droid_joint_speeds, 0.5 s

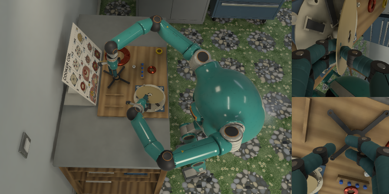R joints 117 82 -86 87 104 -88 113, 558 -348 126, 0 1 -100, 13 -99 -1, 13, tips 0 -16 145, 12 15 147, -12 14 147. L joints 112 37 -81 90 -45 54 -67, 401 -148 93, -44 -62 -64, -37 -53 76, 0, tips 0 7 144, 12 -7 146, -12 -6 147. Torso joints 384. Base. Camera 644 660 1552, -15 -49 -86, -98 21 4

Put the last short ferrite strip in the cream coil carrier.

[0.00, 0.00, 0.00, 0.00, 0.00, 0.00, 0.00, 0.90, 0.000, 0.000, 0.000, 0.000, 0.000, 0.000, 0.000, 0.000, 0.000, -0.06, -0.01, -0.01, -0.03, -0.03, 0.00, -0.05, 1.00, 0.000, 0.000, 0.000, 0.000, 0.000, 0.000, 0.000, 0.002, 0.000, 0.000, 0.000, 0.000, 0.000]
